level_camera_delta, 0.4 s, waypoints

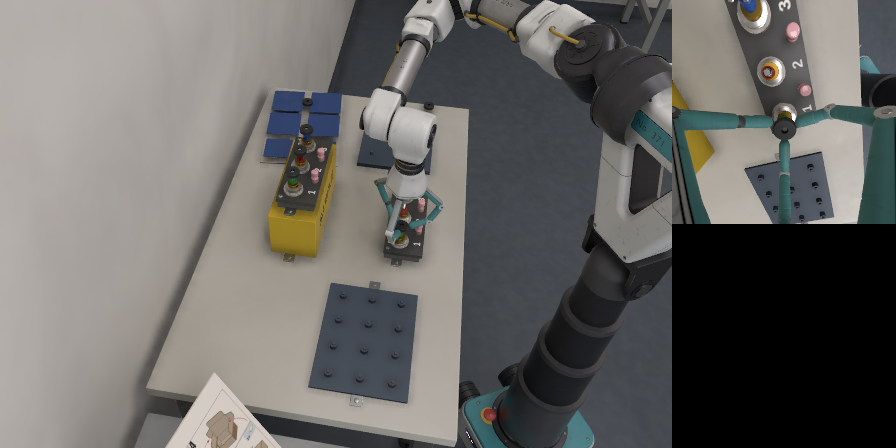R 159 1007 893, 0 100 0, 57 -1 -82, 33, tips 0 -23 166, 21 12 167, -19 12 167. Base. Camera 1063, 1 74 67, 100 -2 0

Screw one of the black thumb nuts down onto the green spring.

R500500500500382501501t500500500i499500500m499501501
